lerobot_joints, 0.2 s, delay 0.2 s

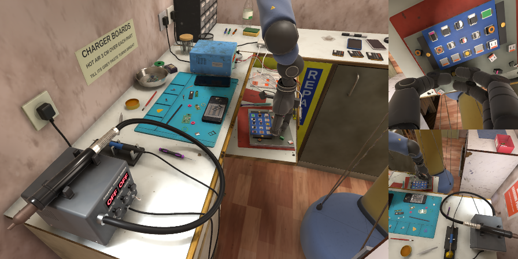R joints 77 54 -120 123 -59 -24 -66, 458 -297 792, -7 2 -100, -77 -64 4, 3, tips 0 -14 158, 15 13 161, -15 10 159. Torso joints 853. Base. Camera 943 228 1382, -21 -72 -66, -95 31 -4
{"j1.pos": 76.7, "j2.pos": 53.9, "j3.pos": -119.8, "j4.pos": 123.0, "j5.pos": -59.4, "j6.pos": -23.7, "j7.pos": -66.0, "grip.pos": 2, "thumb_x.pos": 0.0, "thumb_y.pos": -13.9, "thumb_z.pos": 158.1, "index_x.pos": 15.2, "index_y.pos": 13.1, "index_z.pos": 161.1, "middle_x.pos": -15.2, "middle_y.pos": 9.9, "middle_z.pos": 159.1, "t1.pos": 852.9, "forward.pos": 0.0, "left.pos": 0.0, "turn_left.pos": 0.0}

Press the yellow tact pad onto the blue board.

{"j1.pos": 79.6, "j2.pos": 57.0, "j3.pos": -121.0, "j4.pos": 123.3, "j5.pos": -60.3, "j6.pos": -21.8, "j7.pos": -76.4, "grip.pos": 0, "thumb_x.pos": 0.0, "thumb_y.pos": -12.2, "thumb_z.pos": 157.0, "index_x.pos": 15.2, "index_y.pos": 9.6, "index_z.pos": 159.5, "middle_x.pos": -15.2, "middle_y.pos": 9.9, "middle_z.pos": 158.9, "t1.pos": 852.6, "forward.pos": 0.0, "left.pos": 0.0, "turn_left.pos": 0.0}
